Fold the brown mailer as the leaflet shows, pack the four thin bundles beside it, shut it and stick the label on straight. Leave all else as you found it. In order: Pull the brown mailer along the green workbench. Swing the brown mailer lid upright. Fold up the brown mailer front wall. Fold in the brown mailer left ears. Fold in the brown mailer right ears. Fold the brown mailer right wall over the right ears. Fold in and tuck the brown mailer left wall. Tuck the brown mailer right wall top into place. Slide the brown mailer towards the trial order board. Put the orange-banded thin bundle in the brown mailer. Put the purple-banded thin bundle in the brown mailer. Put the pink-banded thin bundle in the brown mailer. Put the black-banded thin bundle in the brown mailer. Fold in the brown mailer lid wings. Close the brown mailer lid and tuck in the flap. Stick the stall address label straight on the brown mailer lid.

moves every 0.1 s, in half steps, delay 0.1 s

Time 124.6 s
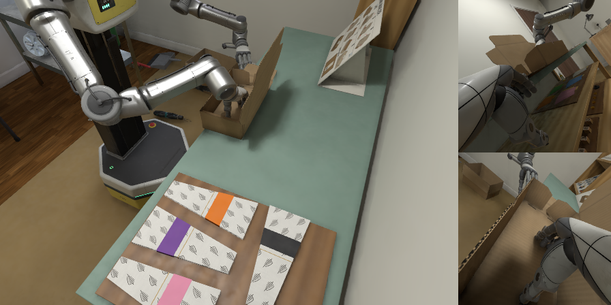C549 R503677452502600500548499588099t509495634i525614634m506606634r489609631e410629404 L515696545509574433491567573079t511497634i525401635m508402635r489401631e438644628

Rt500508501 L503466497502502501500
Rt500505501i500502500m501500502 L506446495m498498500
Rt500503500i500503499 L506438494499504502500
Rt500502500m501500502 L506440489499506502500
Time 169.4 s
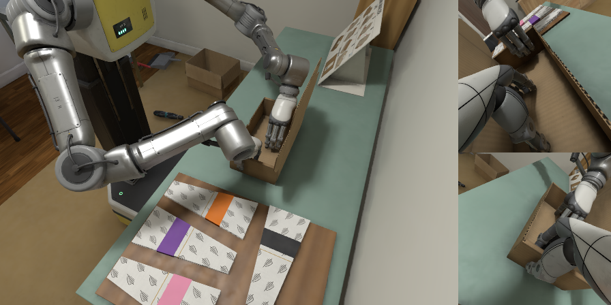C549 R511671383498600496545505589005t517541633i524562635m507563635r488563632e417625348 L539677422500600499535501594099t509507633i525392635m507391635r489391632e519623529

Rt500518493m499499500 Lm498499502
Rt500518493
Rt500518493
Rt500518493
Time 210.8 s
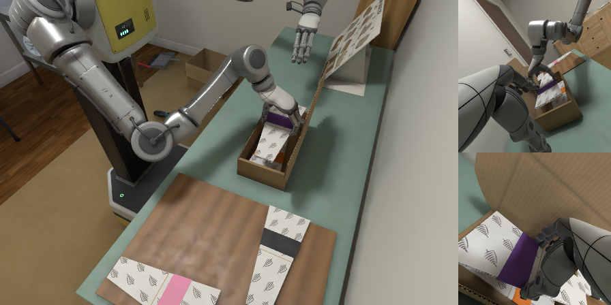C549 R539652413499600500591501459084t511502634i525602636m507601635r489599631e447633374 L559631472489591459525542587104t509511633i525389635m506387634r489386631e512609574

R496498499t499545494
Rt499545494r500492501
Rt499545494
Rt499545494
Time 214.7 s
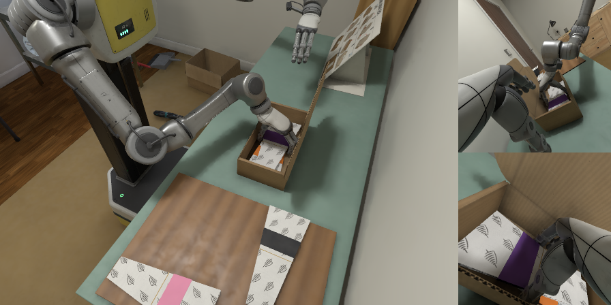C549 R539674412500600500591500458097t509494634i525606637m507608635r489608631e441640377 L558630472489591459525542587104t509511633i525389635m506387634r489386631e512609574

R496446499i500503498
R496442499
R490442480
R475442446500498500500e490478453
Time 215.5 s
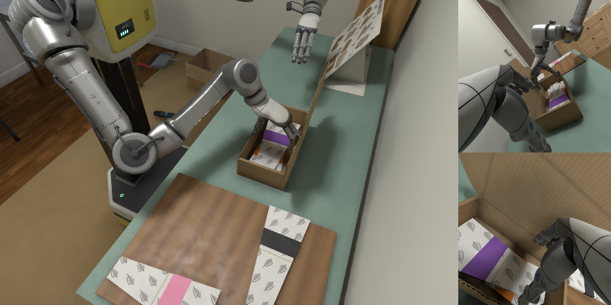C549 R532653397501600500593499463104t509490633i525610636m506612635r489612631e436633363 L558630472489591459525542587104t509511633i525389635m506387634r489386631e512609574

R451490403500472500500
R449494402502470501500
R447496401502470501500e416454427
R450496400500470500500e416448434
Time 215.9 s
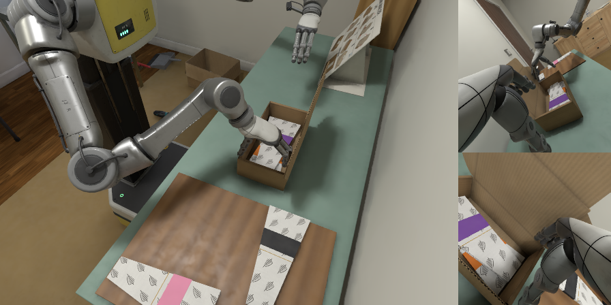C549 R522651376500600500599500484104t509488632i525614634m506615635r489615630e419628346 L558630472489591459525542587104t509511633i525389635m506387634r489386631e512609574

R449496402500468500500e421448444
R447498403502468501500
R445498409502468501500
R441498414500466500500
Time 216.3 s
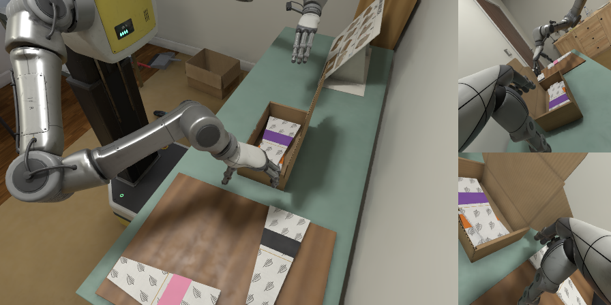C549 R510651355500600500600500508104t508488632i525614634m506615635r489615630e400616333 L558630472489591459525542587104t509511633i525389635m506387634r489386631e512609574

R437498419500464500500
R436502423502464501500
R436500425502464501500
R436500425500462500500
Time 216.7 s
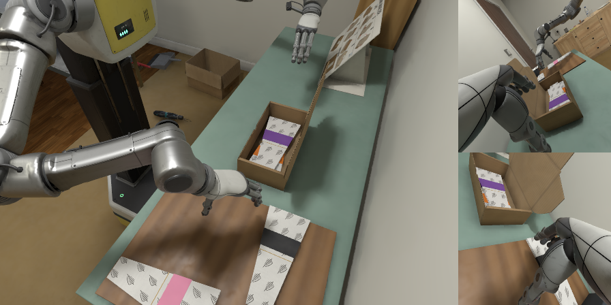C549 R497651337500600500594500535104t508488632i525614634m506615635r489615630e386603327 L558630472489591459525542587104t509511633i525389635m506387634r489386631e512609574

R435502427499462502500
R435502427501464503500
R435500427501464503500
R435502427501462503500
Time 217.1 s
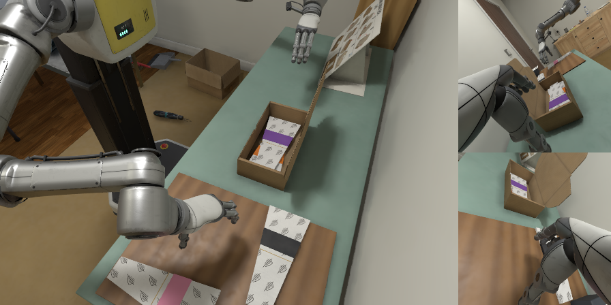C549 R483651321501600500580499560104t508488632i525614634m506615635r489615630e379595324 L558630472489591459525542587104t509511633i525389635m506387634r489386631e512609574

R435502427499462502500
R435502427499462504500
R435502427501462504500
R435502427501462504500
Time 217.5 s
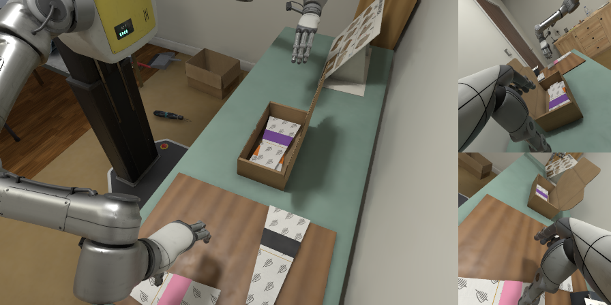C549 R469651304502600500559499580104t508488632i525614634m506615635r489615630e380593324 L558630472489591459525542587104t509511633i525389635m506387634r489386631e512609574

R450502444499470504500
R476502478
hold
hold
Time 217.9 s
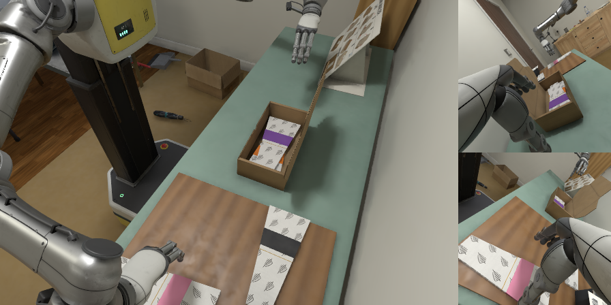C549 R459652293501600500542499591104t508488632i525614634m506615635r489615630e385592323 L558630472489591459525542587104t509511633i525389635m506387634r489386631e512609574

R499498504
hold
hold
hold
hold
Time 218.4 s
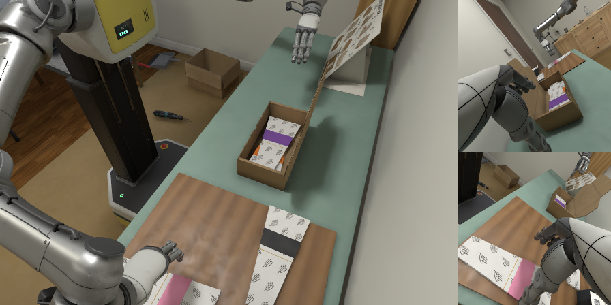C549 R459652293500600500542500591104t508488632i525614634m506615635r489615630e386592323 L558630472489591459525542587104t509511633i525389635m506387634r489386631e512609574

R499524504
R498552506500498500500
R498562508
R498560508
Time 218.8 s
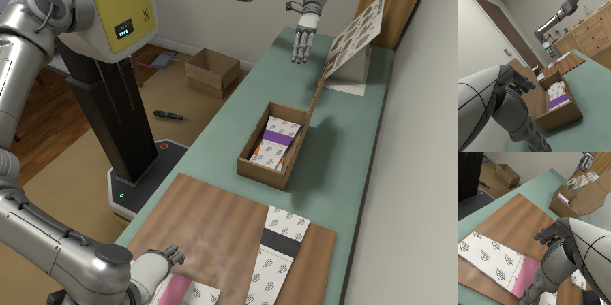C549 R459659294500600500541500591104t508488632i525614634m506615635r489615630e387595324 L558630472489591459525542587104t509511633i525389635m506387634r489386631e512609574

R496552505
R497546503
R497542501
R499540502
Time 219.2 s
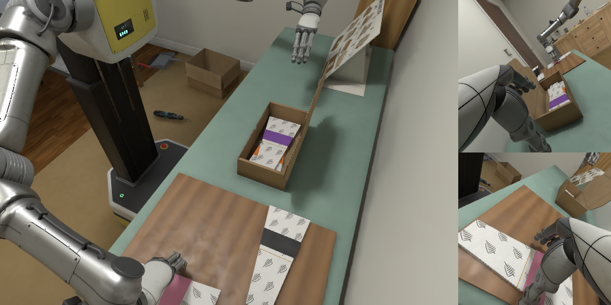C549 R459671294500600500541500591104t508488632i525614634m506615635r489615630e389602326 L558630472489591459525542587104t509511633i525389635m506387634r489386631e512609574

R499524502
hold
hold
Rt500503501i500497501m500499501r500499501
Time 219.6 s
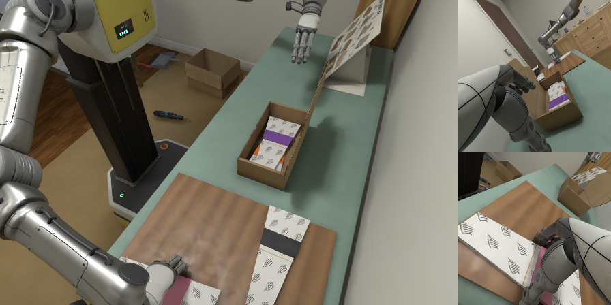C549 R459675294500600501541499591104t508488632i525614634m506615634r489615630e391604327 L558630472489591459525542587104t509511633i525389635m506387634r489386631e512609574

Rt501506501i500493501m500495501r500496501
Rt501509501i500490501m500492501r500492501
Rt502510500i500490500m500488501r500490500
Rt502510500i500490500m500489501r500490500
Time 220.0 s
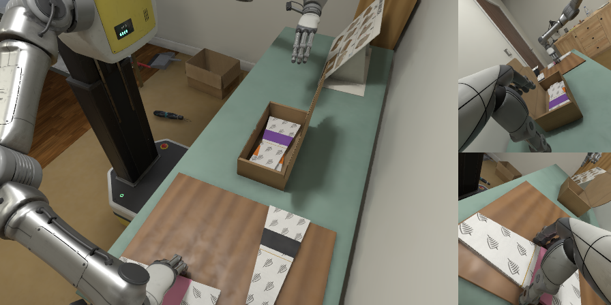C549 R459675294500600501541499591097t510495634i525605636m507613634r489609631e391604327 L558630472489591459525542587104t509511633i525389635m506387634r489386631e512609574

Rt502511500i500490500m500491501r500490500
Rt500501501i500501500m500490501r500499500
Rm500487501
Ri499501500m500487500
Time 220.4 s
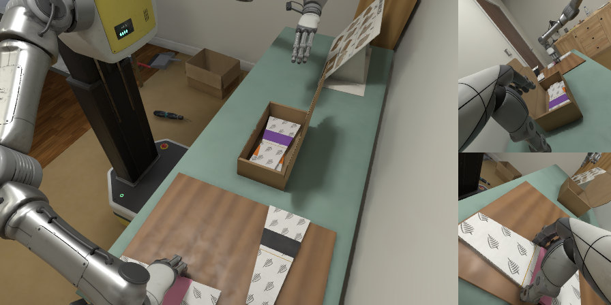C549 R459675295501600501541499591089t510498633i525601635m507606635r489604631e391604327 L558630472489591459525542587104t509511633i525389635m506387634r489386631e512609574

Rt500501500m500487501
Rt500508501i500495501m500498501r500498501
Rt501527501i499486501m500494501r500495501
Rt503544497i499477500m500489500r500493501
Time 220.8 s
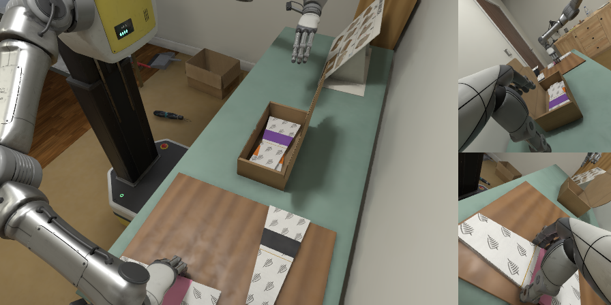C549 R459675295501600501541499591086t510499634i525600636m507602635r489604631e391604327 L558630472489591459525542587104t509511633i525389635m506387634r489386631e512609574

Rt503548494i498475499m500486499
Rt503546494m500485499
Rt503546494i498474499m500484499
Rt502545494r500492501
Rt502545494
Rt502545494
Rt502545494
Rt502545494
Rt502545494
Rt502545494
R498500499t502545494
R498488499t502545494
R497470501t502545494
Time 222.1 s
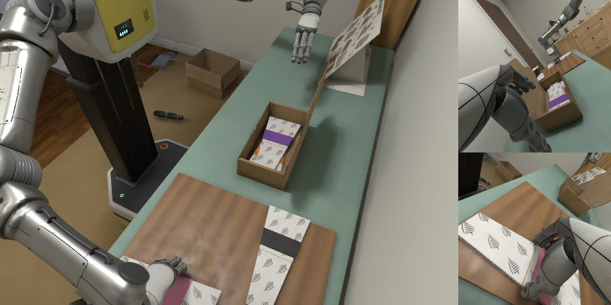C549 R459675294501600501541499591083t511502634i525599636m507602635r489604631e391604327 L558630472489591459525542587104t509511633i525389635m506387634r489386631e512609574

R503442509498502499500t502545494e485470487
R512424521500506500500t502545494r500493500
R530432539500516500500t502545494
R547454557500524500500t502545494
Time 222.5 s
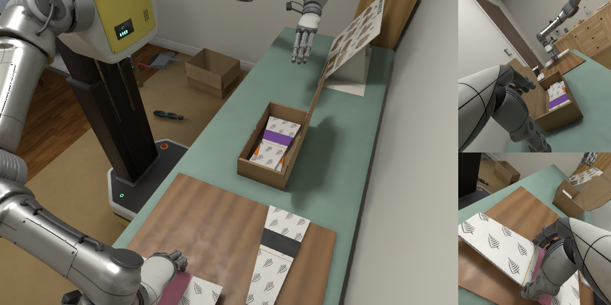C549 R460665296500600500543500590083t511502634i525599636m507602635r489604632e387599325 L558630472489591459525542587104t509511633i525389635m506387634r489386631e512609574

R557472571500530500500t502545494r501492501
R566478577501532498500t502545494
R567480580503534499500t501545494
R566480582503534499500t501545494e506504502
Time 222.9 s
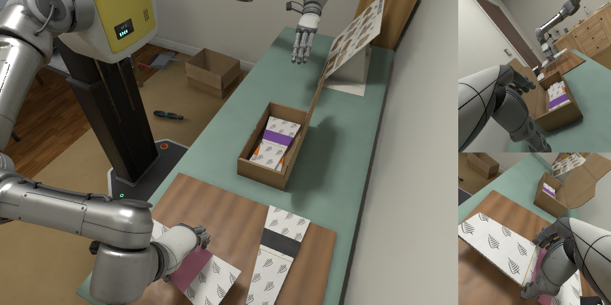C549 R473657310499600499561501579083t511502634i525599636m507602635r489604631e382598325 L558630472489591459525542587104t509511633i525389635m506387634r489386631e512609574

R566480582501534496500t501545494r500493500
R569480581499534496500t501545494
R568482582501534498500t501545494
R567482580501534498500t501545494r500492501
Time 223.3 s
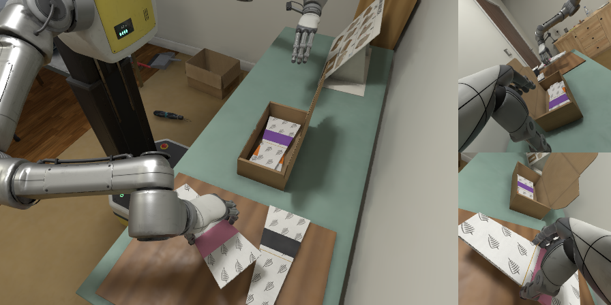C549 R488653327499600500580501560083t511502634i525599636m507602635r489604631e384599325 L558630472489591459525542587104t509511633i525389635m506387634r489386631e512609574

R565482579501534498500t501545494
R561484580499534497500t501545494
R556488583499534497500t501545494
R549494583501534498500t501545494
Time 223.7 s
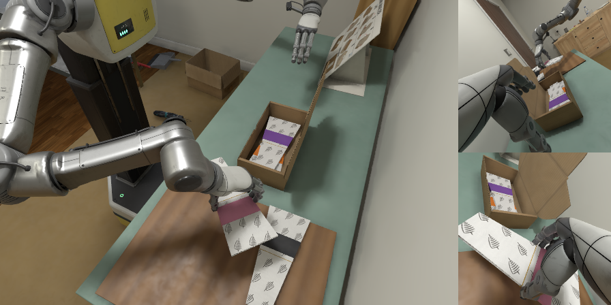C549 R502650344499600500593501538083t511502634i525599636m507602635r489604631e393604327 L558630472489591459525542587104t509511633i525389635m506387634r489386631e512609574

R544496579499536497500t501545494
R540498580499536497500t501545494
R539498582499536497500t501546494
R540498580499536497500t501546494
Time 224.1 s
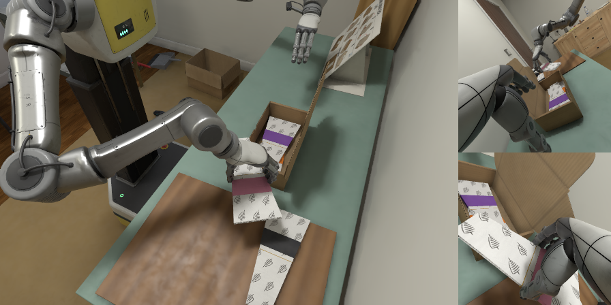C549 R513649362499600500599501512083t511501634i525599636m507602635r489603631e405615334 L558630472489591459525542587104t509511633i525389635m506387634r489386631e512609574

R540498580501536498500t501545494
R538500579500536500500t501545494
R538500579498534499500t501545494
R540500580498532499500t501546494
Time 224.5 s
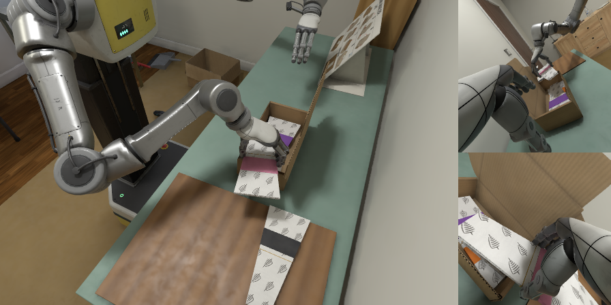C549 R522649379500600501599500484083t511501634i525599636m507601635r489603631e420625345 L558630472489591459525542587104t509511633i525389635m506387634r489386631e512609574

R539502582498530499500t501546494
R540506584497524501500t501545494
R542512585500516500500t501545494
R540516580500508500500t501545494
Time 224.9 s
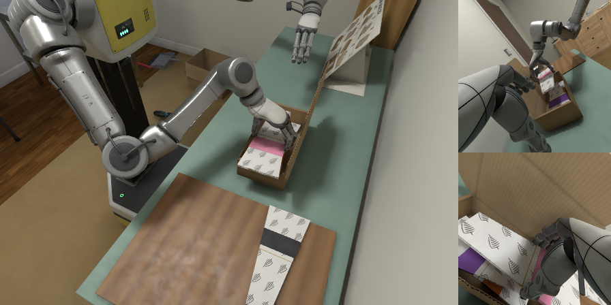C549 R531650397500600500592500462082t511502634i525599636m507601635r489603631e437631361 L558630472489591459525542587104t509511633i525389635m506387634r489386631e512609574

R522510549t501546494
R505500516t501546494
Rt501545494
Rt501545494
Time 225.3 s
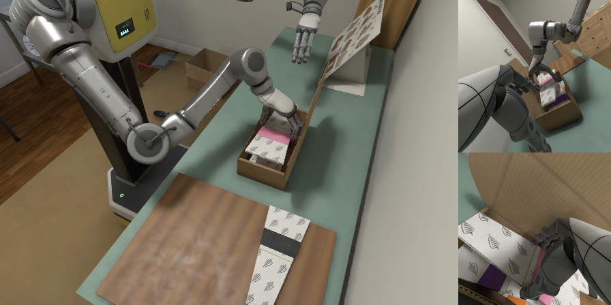C549 R537652408499600500591501458082t511502634i525599636m507601635r489603631e445632371 L559631472489591459525542587104t509511633i525389635m506387634r489386631e512609574

R498500499t501545494
Rt501546494r501493500
R498514499t501546494e497502497
R496544499t501545494e488512498
